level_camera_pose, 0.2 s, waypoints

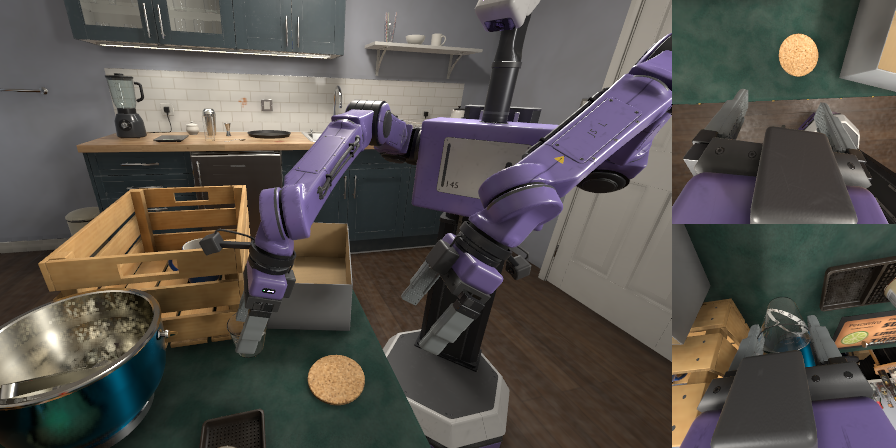R -136 359 394, -33 94 -10, 29 0 -96, 63. L 136 303 365, -47 88 -2, -4 0 100, 94. Camera 1225, 1 39 92, 100 -3 0
R466590348467594490529500404063 L534576341453588498496500600094

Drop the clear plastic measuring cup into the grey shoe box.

R466589348467594490529500404057
